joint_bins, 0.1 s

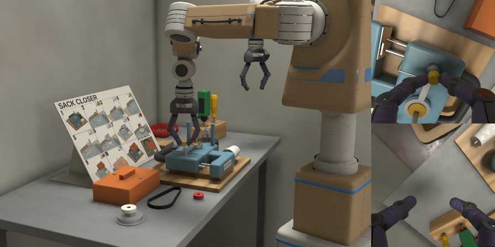R joints 117 20 -122 92 -67 24 99, 430 -217 248, 0 0 -100, 48 88 0, 47, tips 0 -32 146, 0 32 147. L joints 93 17 -114 80 -67 6 12, 434 197 115, 0 0 -100, 78 63 0, 13, tips 0 16 145, 0 -13 145. Torso joints 600. Base. Camera -506 1296 512, 63 -74 -23, -76 -65 0

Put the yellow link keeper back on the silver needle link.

128 128 128 128 128 128 128 96 128 128 128 128 128 128 127 128 128 128 129 127 128 0 128 128 128 128 128 128 128 128 128 128
